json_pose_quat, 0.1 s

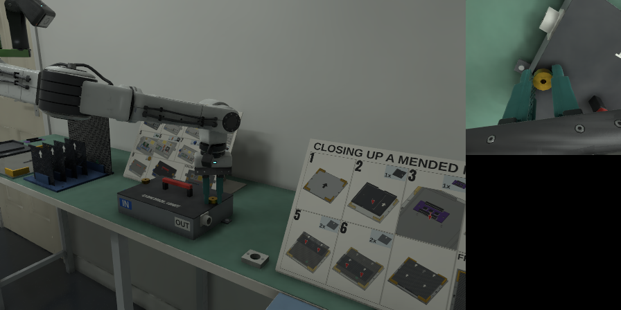R 862 -269 77, 0 0 -100, -93 36 0, 23. Base. Camera 523 -1056 452, 43 86 -29, 89 -45 1
{"arm": {"position": [0.862, -0.269, 0.077], "rotation": [0.003, 0.566, -0.824, 0.000], "gripper": 0.023}, "base": [0.000, 0.000, 0.000]}

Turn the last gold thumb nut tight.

{"arm": {"position": [0.863, -0.270, 0.076], "rotation": [0.003, 0.547, -0.837, 0.000], "gripper": 0.038}}
